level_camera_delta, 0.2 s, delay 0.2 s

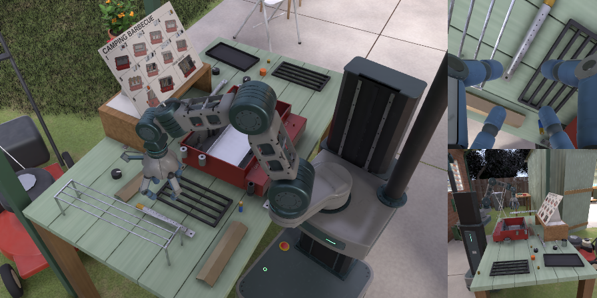R -192 968 772, 1 100 -1, 73 0 69, 67, tips 0 -43 157, 43 0 158, 0 43 158, -43 0 158. Base. Camera 1167, -1 72 69, 100 1 0

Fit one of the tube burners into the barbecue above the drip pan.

R471562537501551501501t500500500i500500500m500500500r500500500
